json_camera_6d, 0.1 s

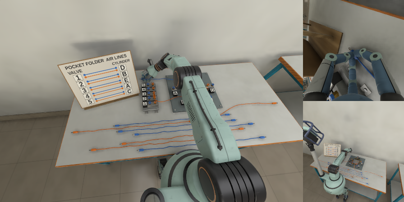R -66 -187 959, -70 38 60, 71 33 62, 2, tips 0 -6 142, 10 2 144, -10 2 144. Base. Head -5 60. Camera 1551, 0 -50 -87
{"arm": {"position": [-0.066, -0.187, 0.959], "rotation": [-0.036, -0.864, 0.503, 0.712, 0.331, 0.619], "gripper": 0.002, "thumb": [0.000, -0.006, 0.142], "index": [0.010, 0.002, 0.144], "middle": [-0.010, 0.002, 0.144]}, "base": [0.000, 0.000, 0.000], "head": [-0.087, 1.046]}

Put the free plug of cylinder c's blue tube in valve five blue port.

{"arm": {"position": [-0.062, -0.193, 0.948], "rotation": [-0.036, -0.864, 0.503, 0.712, 0.331, 0.619], "gripper": 0.000, "thumb": [0.000, 0.001, 0.138], "index": [-0.006, -0.004, 0.134], "middle": [0.006, -0.004, 0.134]}, "base": [0.000, 0.000, 0.000], "head": [-0.087, 1.045]}
